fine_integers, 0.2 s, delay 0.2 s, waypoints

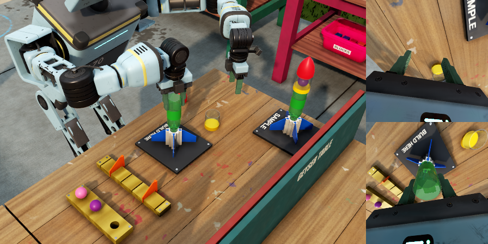R 502 -51 201, 0 0 -100, 46 89 0, 49. L 563 257 132, 1 0 -100, 75 -66 1, 70. Base. Camera 1185 -928 1105, -44 60 -66, 80 61 2
50153,-5066,20100,7476,30492,47,4939,56252,25678,13225,28537,12968,81,7040,0,0,0

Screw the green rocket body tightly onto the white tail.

50060,-5122,20122,20493,23824,-104,4730,56266,25685,13345,28612,12790,94,7040,7,-41,1
